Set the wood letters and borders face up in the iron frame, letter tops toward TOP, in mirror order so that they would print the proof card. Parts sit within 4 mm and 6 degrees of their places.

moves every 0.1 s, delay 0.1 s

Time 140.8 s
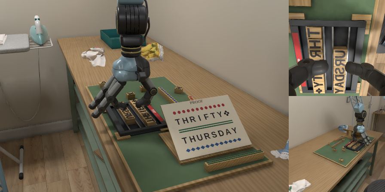C525 R491604458499600500405499469028t500473658i530622660m500525660r470619662e476433508

R531496543500515500500r500503497
R528497539500513500500r500506494
R524498533500511501500e534483460
R521499528500510501500r500507494e532489461
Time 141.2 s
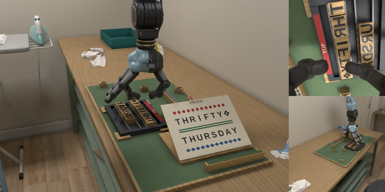C525 R502603474498600500401498487028t500473658i530625657m500525660r470618663e487421495

R517499523500508500500e526494467
R514499519500506500500r500503497e506499493
R512499517501505500500r500503497e485504520
R510500517500505500500e475508532
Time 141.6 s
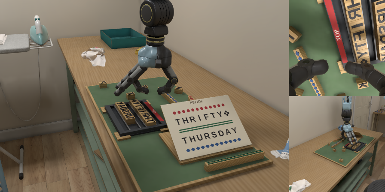C525 R509602482498600500400498497028t500473658i530625657m500525660r470622660e496418484

R511501517500506500500r500505496e478507526
R514501517500507500500e479509524
R519501525500509500500e472515531
R524501536500511500500r500501499
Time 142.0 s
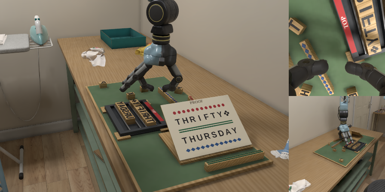C525 R514602490497600501400497507028t500473658i530625657m500525660r470624657e487421496

R529503543500514500500
R532505545500516500500
R534507546500516499500
R532508546500515499500
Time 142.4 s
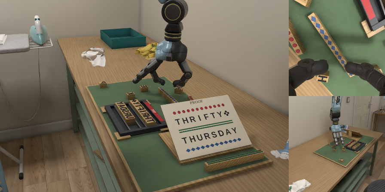C525 R526604507496600501404496526029t500473658i530625657m500525660r470625657e474432509

R526507537500512499500
R518506525500508499500
R510504512501505499500
hold
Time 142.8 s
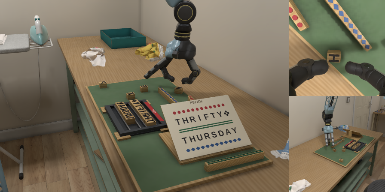C525 R535607520497600500408497540029t500473658i530625657m500525660r470625657e468445515

R501500501
hold
hold
R501506499
R501513498500499500500
